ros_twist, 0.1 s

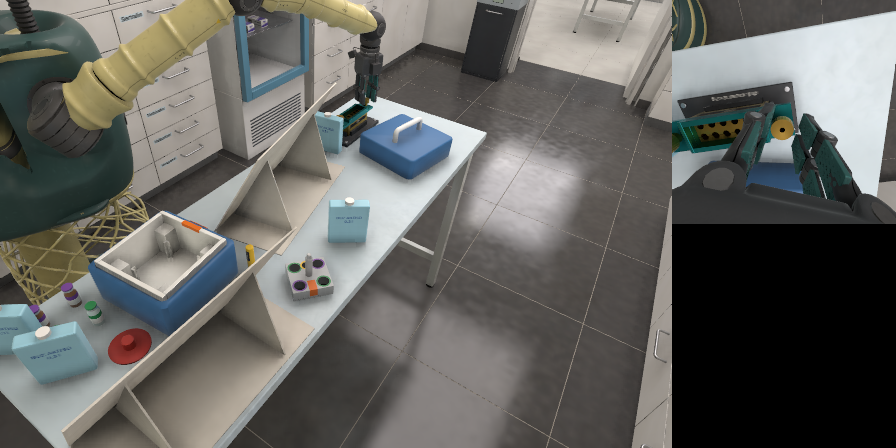R 961 -144 917, 1 0 -100, 100 4 1, 34. Base. Camera 183 -1340 1589, 37 65 -67, 88 -47 4

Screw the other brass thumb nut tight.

twist: {linear: {x: -0.004, y: -0.005, z: -0.002}, angular: {x: -0.01, y: -0.01, z: 1.95}}
gripper: {position: 0.035}
cmd_vel: {linear: {x: 0.000, y: 0.000}, angular: {z: 0.00}}
